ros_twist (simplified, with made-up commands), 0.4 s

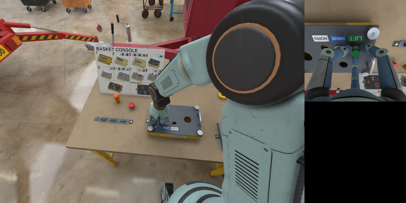R 353 213 83, 0 0 -100, 50 87 0, 23, tips 0 -18 146, 17 10 146, -17 10 146. Base. Camera 41 217 701, 57 5 -82, 10 -100 0

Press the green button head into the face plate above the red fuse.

twist: {linear: {x: 0.000, y: -0.001, z: -0.010}, angular: {x: 0.00, y: 0.00, z: 0.00}}
gripper: {position: 0.008}
thumb: {thumb_x: 0.000, thumb_y: 0.000, thumb_z: 0.000}
index: {index_x: 0.000, index_y: 0.003, index_z: 0.003}
middle: {middle_x: -0.002, middle_y: -0.001, middle_z: 0.001}
cmd_vel: {linear: {x: 0.000, y: 0.000}, angular: {z: 0.000}}
